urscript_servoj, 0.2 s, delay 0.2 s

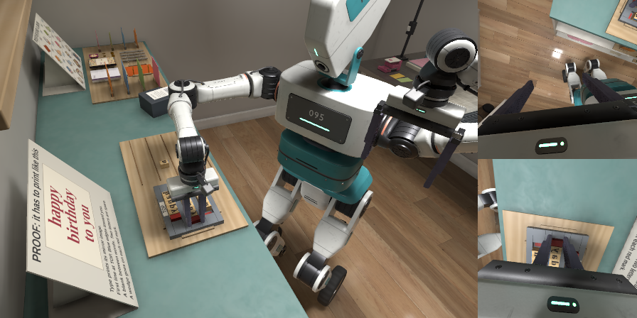R joints 91 29 -87 84 -89 93 -8, 517 -137 45, 0 0 -100, 90 -44 0, 29. L joints 156 55 -106 108 -41 115 -121, 280 265 335, 0 0 -100, 0 -100 0, 128. Torso joints 255. Base. Camera 928 330 779, -61 -48 -63, -64 76 5
servoj([1.5902, 0.4994, -1.5246, 1.4652, -1.5572, 1.6299, -0.1470]) # right
rq_move(198) # right
servoj([2.7268, 0.9680, -1.8435, 1.8889, -0.7123, 2.0071, -2.1125]) # left
rq_move(0) # left
set_torso([0.255])
set_base([0.000, 0.000, 0.0000])

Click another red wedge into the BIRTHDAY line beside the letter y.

servoj([1.5686, 0.4973, -1.5344, 1.4579, -1.5718, 1.6086, -0.1530]) # right
rq_move(253) # right
servoj([2.7224, 0.9638, -1.8449, 1.8830, -0.7153, 2.0066, -2.1160]) # left
set_base([0.000, 0.000, -0.0001])
